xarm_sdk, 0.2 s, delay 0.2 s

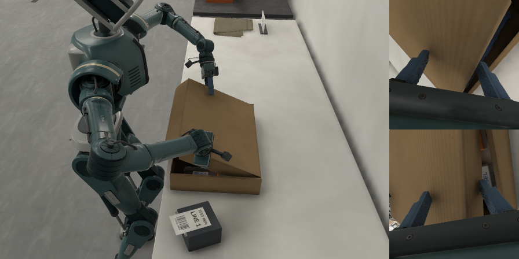R 398 -200 950, 13 62 -77, -12 -76 -64, 80. L 392 191 954, 15 -62 -77, -14 76 -64, 80. Base. Camera 409 -1174 1811, -5 79 -61, 100 7 1
right.set_servo_cartesian([398.2, -200.3, 949.8, -140.4, -1.3, -10.3])
right.set_gripper_position(617)
left.set_servo_cartesian([392.3, 190.6, 954.1, -140.5, 1.6, -168.5])
left.set_gripper_position(622)
base.move(0.0, 0.0, 0.0)

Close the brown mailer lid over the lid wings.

right.set_servo_cartesian([394.0, -199.6, 939.8, -140.2, -3.6, -10.4])
right.set_gripper_position(610)
left.set_servo_cartesian([389.3, 190.3, 945.1, -139.8, 4.0, -168.5])
left.set_gripper_position(617)
base.move(0.0, 0.1, 0.0)
